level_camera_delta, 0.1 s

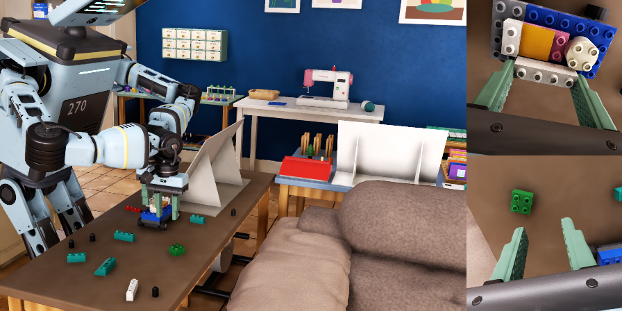R -168 544 1268, 1 100 0, -95 1 31, 38. L -247 573 1467, 0 100 0, -31 0 -95, 62. Base. Camera 655, 1 28 96, 100 -4 0

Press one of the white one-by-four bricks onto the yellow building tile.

R500500500500500500500 L501507500500500500490 B500500500
